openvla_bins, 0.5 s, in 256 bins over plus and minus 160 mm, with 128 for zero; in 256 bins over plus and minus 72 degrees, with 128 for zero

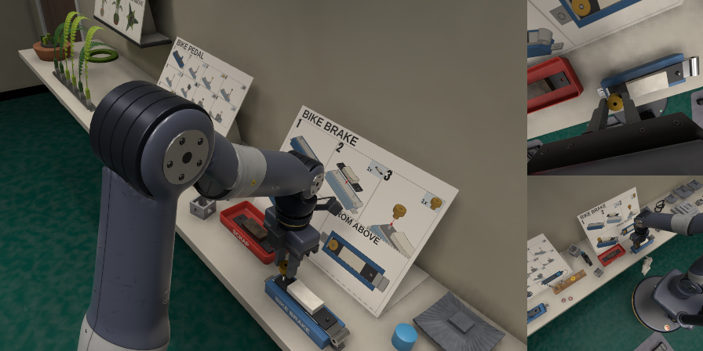R 44 181 828, -7 82 57, 59 50 -64, 27. Base. Camera 702, 6 -82 -57

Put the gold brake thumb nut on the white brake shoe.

127 132 131 128 128 128 37 128 128 128
